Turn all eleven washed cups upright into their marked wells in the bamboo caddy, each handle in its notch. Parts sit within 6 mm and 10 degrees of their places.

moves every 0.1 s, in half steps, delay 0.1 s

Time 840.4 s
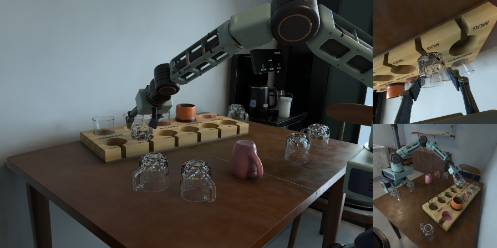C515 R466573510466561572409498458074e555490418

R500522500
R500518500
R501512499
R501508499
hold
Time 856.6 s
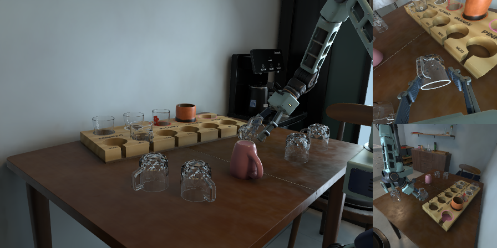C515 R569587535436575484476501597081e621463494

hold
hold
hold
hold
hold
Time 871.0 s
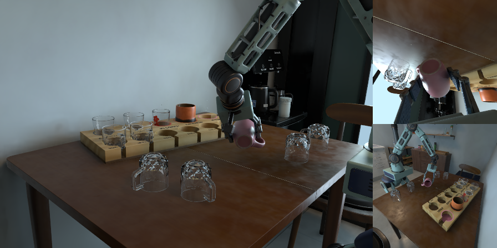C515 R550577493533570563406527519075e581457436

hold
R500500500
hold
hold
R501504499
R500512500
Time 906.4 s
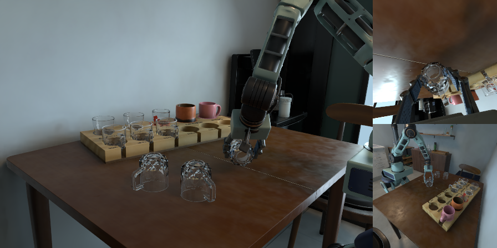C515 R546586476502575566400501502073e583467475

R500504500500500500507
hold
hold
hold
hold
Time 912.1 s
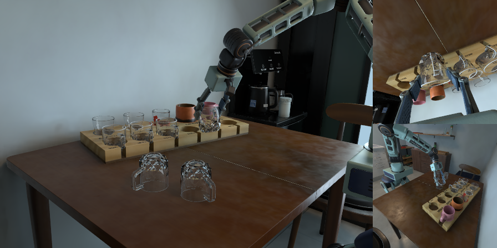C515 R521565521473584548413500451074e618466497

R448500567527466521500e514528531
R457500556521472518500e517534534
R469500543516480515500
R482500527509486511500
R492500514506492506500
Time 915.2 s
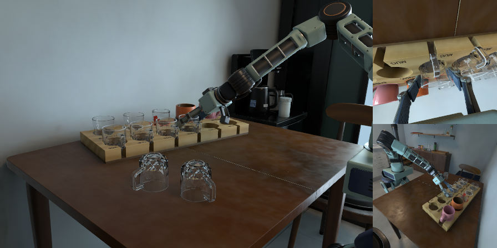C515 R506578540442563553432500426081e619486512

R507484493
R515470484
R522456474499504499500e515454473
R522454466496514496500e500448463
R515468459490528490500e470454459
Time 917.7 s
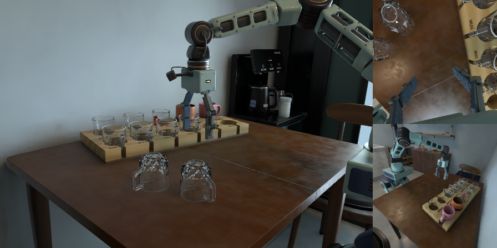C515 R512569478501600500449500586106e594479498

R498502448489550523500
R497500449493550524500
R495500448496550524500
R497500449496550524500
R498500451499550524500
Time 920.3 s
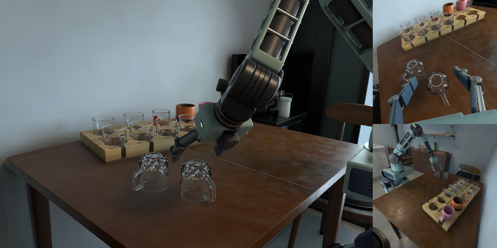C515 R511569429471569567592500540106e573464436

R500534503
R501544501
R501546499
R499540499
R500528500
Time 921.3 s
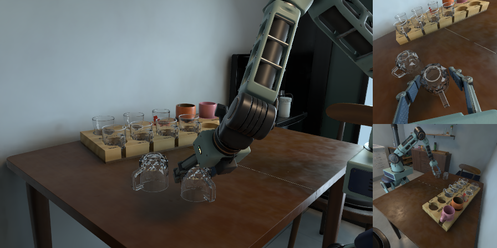C515 R511583429471568567592499540078e566472434

hold
R500498500499500499490
R500490500499500499490
R500478500499498499500
R501458499496490499500
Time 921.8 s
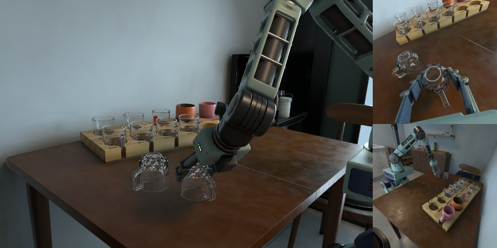C515 R511581430471569566592500540073e566471434

R501444499490480496500e551450536
R501446499484470490500e567442549
R501458499480462486500
R501478496477458483500
R501492496477456480500
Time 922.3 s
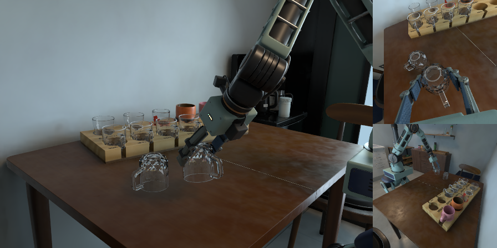C515 R511569429463580547578500563073e581458444

R501500499481456479500
R503500497483456478500
R501500496484454476500
R501500496486454475500e501522571
R503500497488454475500
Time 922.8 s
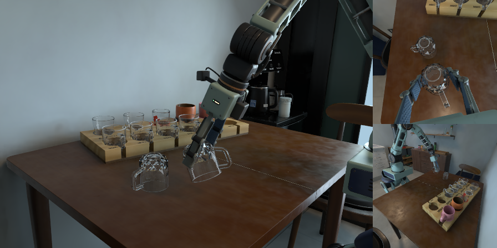C515 R512569428468593517545500589073e592453458

R503500500490454473500
R503500497494454472500
R503500497495454470500
R506500497498454470500
R504500499501454470500
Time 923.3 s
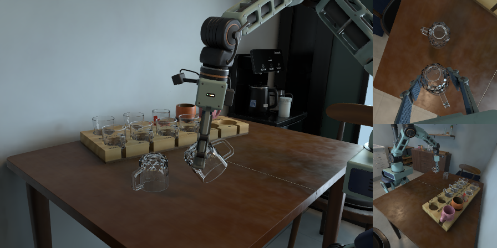C515 R513569427491600500504500600073e586465475

R504500499503454472500
R504500499505454472500
R503500500510454473500
R503500500511456474500
R503498500514456474500
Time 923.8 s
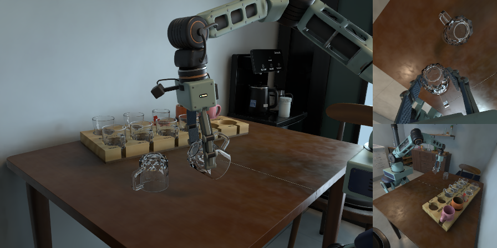C515 R514569427517598507461501592073e572478474

R503498500515454476500
R503500500518454479500
R503498500520456480500
R503498500522456480500
R503498500524456481500
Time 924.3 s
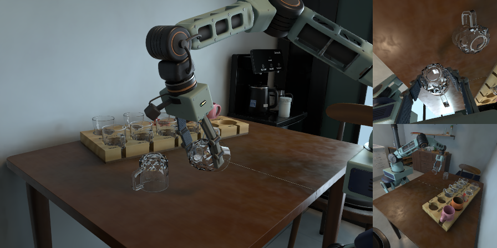C515 R514569427530590532426500567073e560486461

R503506500524456484500e485496435
R500514500524458487500e494486429
R500524500521462490500e492498445
R500534500518468493500e490512465
R500534500511480497500e490516479
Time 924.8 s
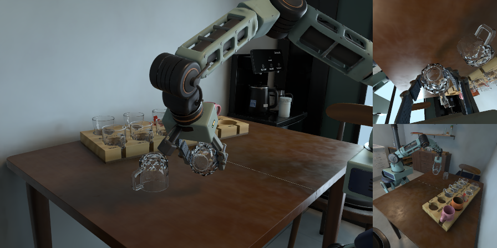C515 R515573427522576561406500534073e556486445

R500528500507490499500
hold
R500502500500498500500
hold
hold
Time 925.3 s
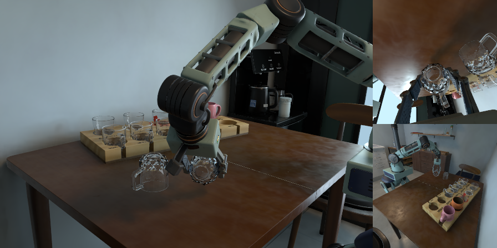C515 R515578427518573566404500526073e554489441

R500504500
R500512500
R500522500
R500528500
R500528500
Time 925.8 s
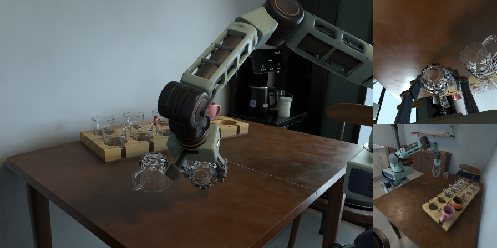C515 R515582427518573566404500526073e553491441

R500524500
R501514499
R500508500500500500510
R500504500500500500507
hold
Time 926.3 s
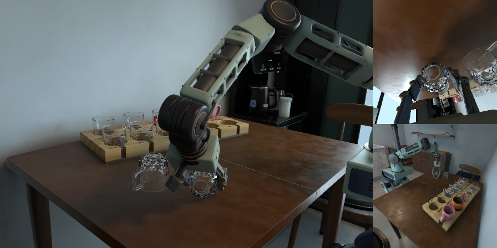C515 R515587427518573566404500526079e552494441

hold
hold
R501500501493500501500
R501500504484500504500
R503500508470500507500
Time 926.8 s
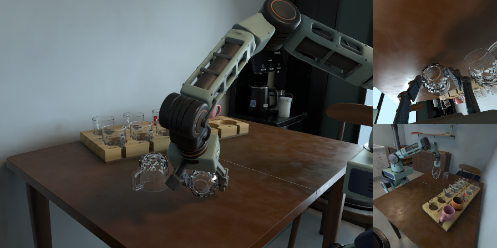C515 R515587427518575563404500526081e552493442

R501502510459500510500
R503502514453500513500
R504502513451500513500
R504500513448500513500
R504500513448502513500e569494618
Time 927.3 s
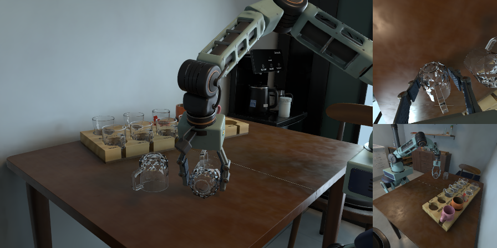C515 R516587430508596529403500526081e564483465

R504500513448502513500
R504502513448500513500
R503500514448500513500
R502500513448500513500
R502500513449500515500
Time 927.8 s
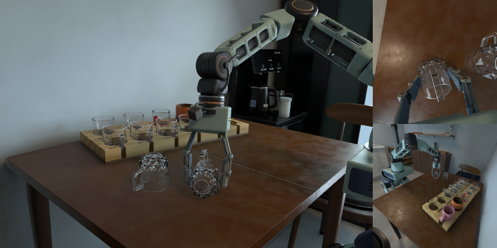C515 R517587434495598480404501526081e584486496

R504500513451500513500
R503498511458500512500
R501498507466500509500
R501500504476500507500
R501500504484500504500
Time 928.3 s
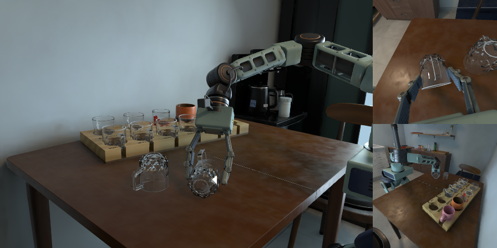C515 R517586436485582444403500526081e602508517

hold
hold
hold
hold
hold
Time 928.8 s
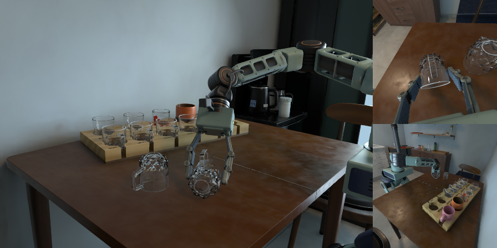C515 R517586437484579440403500526081e605513519

hold
hold
hold
hold
hold
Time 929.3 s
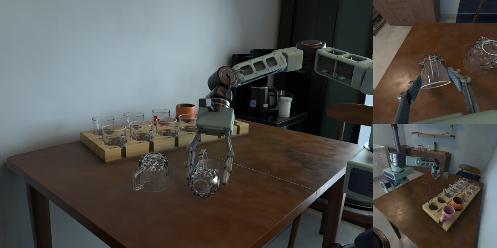C515 R517586437484579440403500526081e605513519

hold
hold
hold
hold
R500500500500500500482
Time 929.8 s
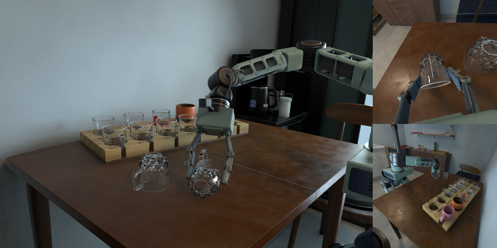C515 R517586437484579440403500526081e605513519

hold
hold
hold
hold
hold
R500498500504500499500
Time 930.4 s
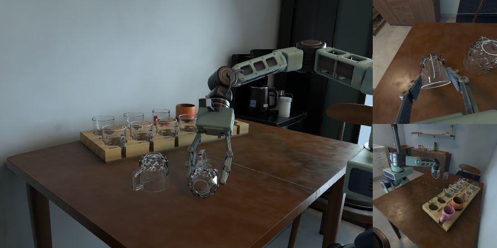C515 R517586437484579440403500526074e605513519

R501496501511500497500
R501490501523500494500
R501486501537500488500
R499480501547500487500
R500478503552500487500
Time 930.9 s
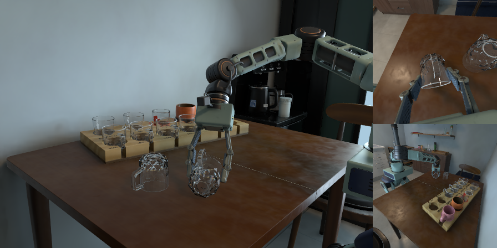C515 R518585437489589455403501526074e599500513

R501474507549500487500
R502470513548498488500
R502456527541494490500
R503436542532488493500
R506422562525484494500
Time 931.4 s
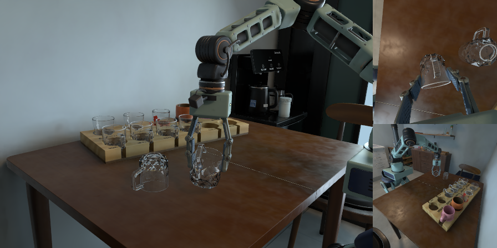C515 R518577440500600499403500524074e585478490

R508416575521480496500
R508420586520476497500
R511438595520474497500
R511460606521470498500e545486517
R509480616524468501500e548492522
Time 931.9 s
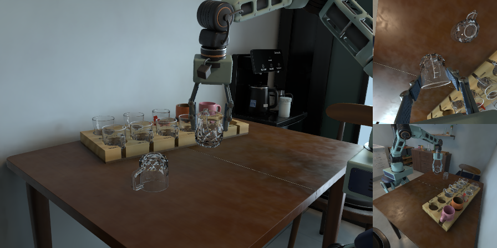C515 R520557462501598521400500504074e595468488

R511492623525466503500
R511498623527466504500
R511498626528466505500
R511498626527466507500
R511498623524466510500e575502526
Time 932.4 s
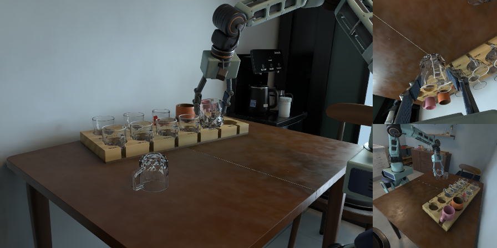C515 R522554495488590542404500472074e611465493

R510498624524464513500e581508529
R510498622524466513500e582512528
R510500622523466514500
R510508619520466514500
R509520610519468515500e574548536
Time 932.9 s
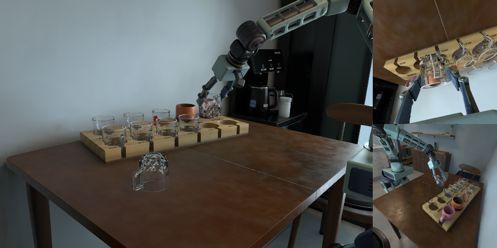C515 R525554529463576553418500443074e632468501

R508534595516474515500e561560543
R506544573510480513500e546564542
R505542549507486510500
R500532528506492506500
R499518513503496503500
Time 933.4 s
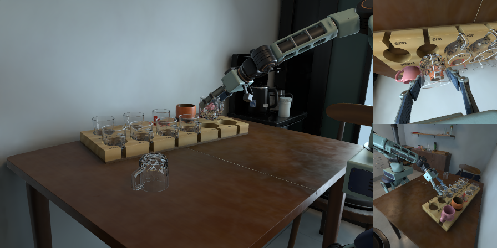C515 R527563553442564551433500426074e648482511

hold
hold
hold
hold
hold
R501504499
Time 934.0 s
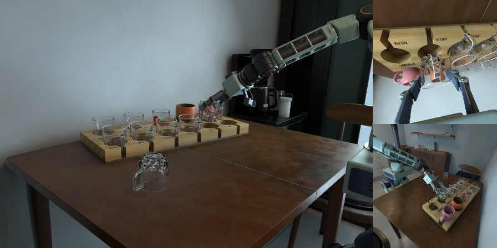C515 R526565554441562551435500424074e648485512

R501510499500502500500
R501518499
R500524497500504500500
R500528497e496530516
R500532500
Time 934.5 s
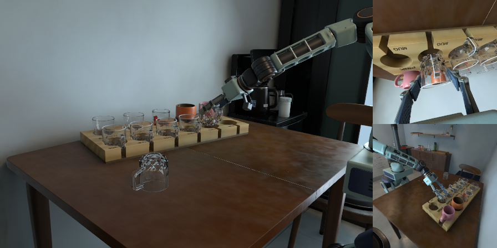C515 R526570554442562552433500426074e647488514

R501530501
R500526500
R500522497
R501518499
R501512499
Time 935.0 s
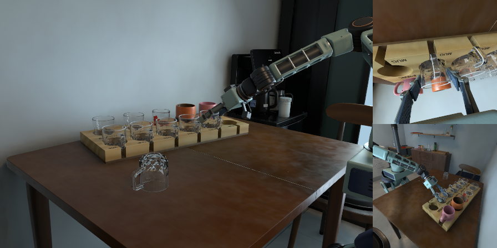C515 R526577554442562553433500426074e647495517

R500506500
R500502500
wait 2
R500502500500500500510
R500502500500500500507
hold
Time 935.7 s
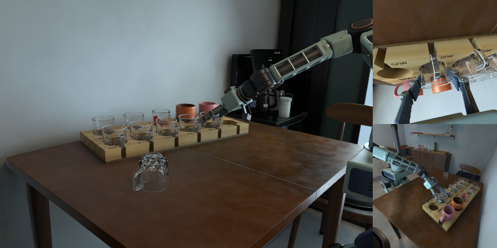C515 R527579554442562553433500426075e646496518

hold
R503494497
R508486494e511492494
R515466487e520476486
R521442479e527450473
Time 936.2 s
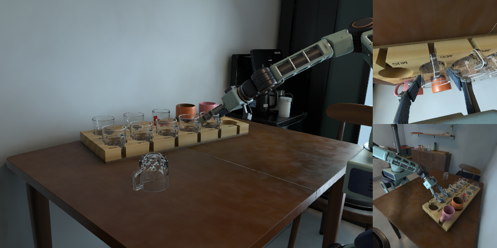C515 R527577553442562553433500426081e648495517

R522420477e525426457
R517404486499500499500e516410443
R508402494494500494500e499400429
R503406497489500486500e488414435
R500420503483502480500e483444455
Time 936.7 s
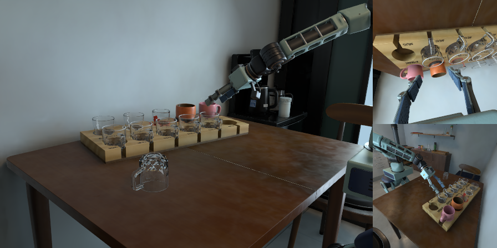C515 R532556549443564552433500426081e652475505

R499444501477502478500
R499468496479500479500
R500484494484498485500
R500494497491498492500
R500498500
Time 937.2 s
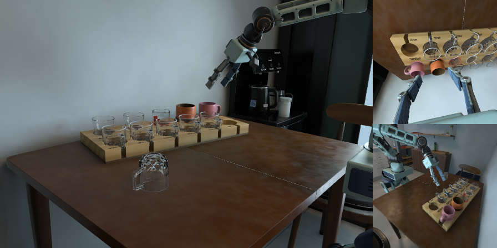C515 R532542549456581539433500426081e647469501

R499500499499500499500
R500500500
hold
hold
R497500500501500501500
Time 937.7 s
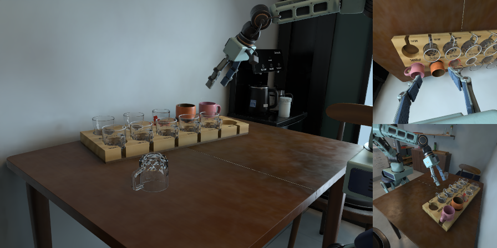C515 R532541549458582538433500426081e646470501

R489502500
R483502500503502503500e484492496
R475502500504502504500e479488493
R467500499506500506500e476490493
R460500498507500507500e472492495
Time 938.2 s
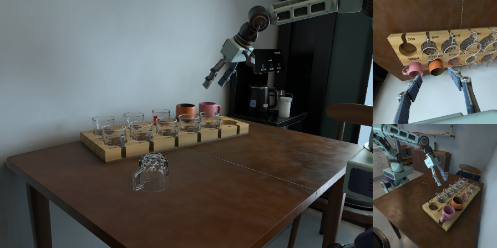C515 R529542549457581540432500426081e643469501

R456500496507500507500e467490493
R448498493507498510500e462488490
R441496489509496511500e459486488
R433494482509496511500e453486485
R428490477509494514500e450484479
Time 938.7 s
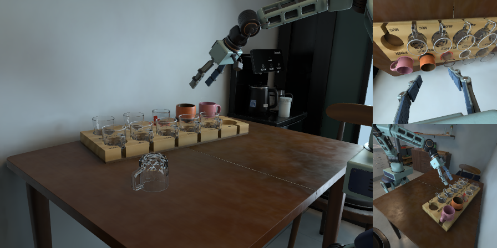C515 R516542547450574544433499425081e634466499

R423488470509492517500e449482475
R422484462509490517500e449480472
R416482451506486517500e446480467
R416478443504484516500e449480461
R419474431503482517500e450480457
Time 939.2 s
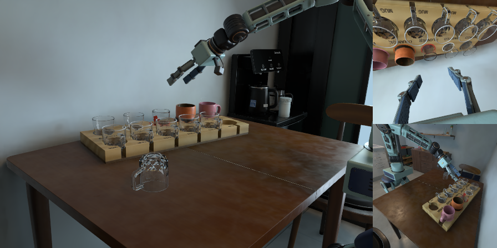C515 R494539538436563544440496420081e619461492

R422472420502478516500e454478452
R424470409500476514500e457478447
R431470402499474513500e463480444
R438468389496472510500e467480439
R448468384492470506500e473480439
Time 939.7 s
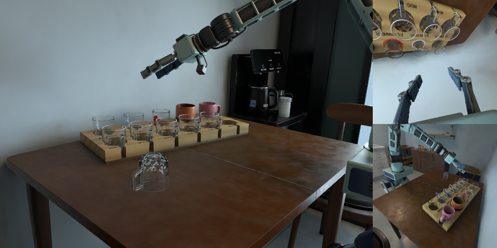C515 R473531515420553530459489409081e607456478

R458468386490464501500e475482445
R472478411494458494500e478492465
R494502469498456487500e482510502
R517524539503458483500e481528543
R539548597507462482500e484544574
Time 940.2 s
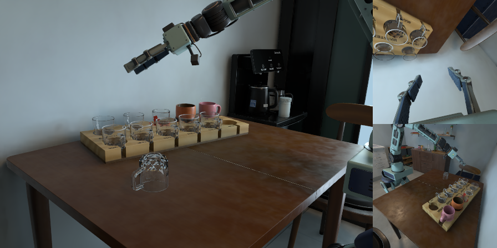C515 R464525491417555498492484402081e600453467

R560564627508466477500e484556585
R578582635508470469500e475564577
R584590617507476459500e457564553
R576586583509486450500e441556520
R561566555514496446500e431546491
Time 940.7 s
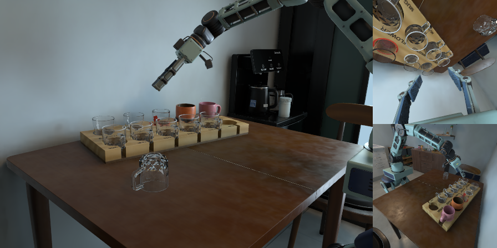C515 R481544522438576479519489403081e593468486

R551540536519502446500e428536471
R541516524524504447500e428534460
R533496510526504447500e427536451
R517480486529500450500e432536441
R498466453531494457500e433532437
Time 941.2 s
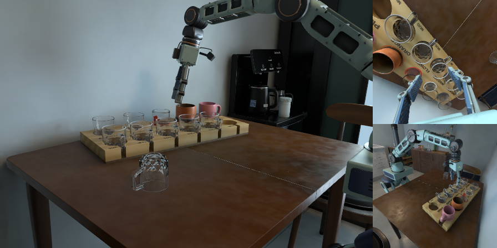C515 R495553532483598495516497401081e574479479

R478464420525488466500e439530431
R464466391518480470500e446532427
R458474372514474474500e451530427
R459480362508470477500e461530428
R465484359504468482500e465526430
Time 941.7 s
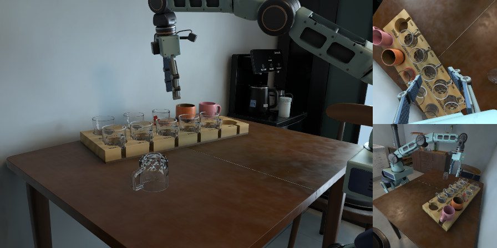C515 R490544510513598517532512406081e559487460

R472488360503470483500e473524431
R480490360500470483500e478524434
R488494370498472484500
R493494384498474487500
R499494398500478489500
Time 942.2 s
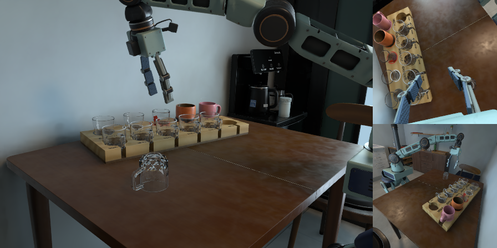C515 R483541472523594525559508419081e552493441

R502494409500480489500
R504494422500482492500
R507496436499486493500
R508494446500490494500
R504500462500492494500
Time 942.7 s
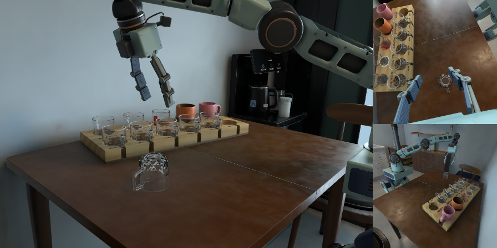C515 R484539449526592531573502432081e551495429

R504500476
R504498490
R503498497500500500500
R500500500
hold
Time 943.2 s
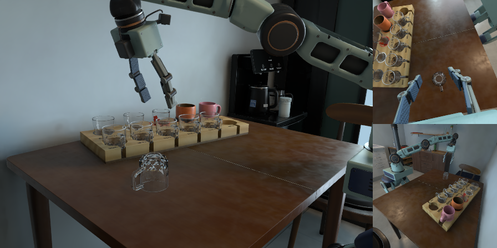C515 R485539443527591532576501435081e551496426

hold
R499512499500498500525
R497526497
R493546493500496497500
R490568490500494497500
